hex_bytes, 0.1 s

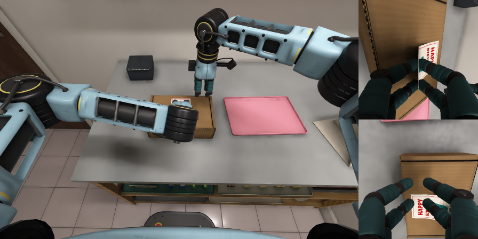R 82 408 415, 0 100 0, -2 0 -100, 13, tips 19 -15 131, 19 15 131, -19 14 131, -19 -14 131. L 5 436 337, 1 73 69, 1 -69 73, 0, tips 19 5 129, 19 -5 129, -19 -4 129, -19 5 130. Base. Head 1 55. Camera 1346, 0 82 58, 100 0 0

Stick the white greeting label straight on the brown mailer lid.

72880F856800800800DF28008008008008008008008008008008008008008008007F67EF800FFF800800800800800800800800800800800800800800800800800
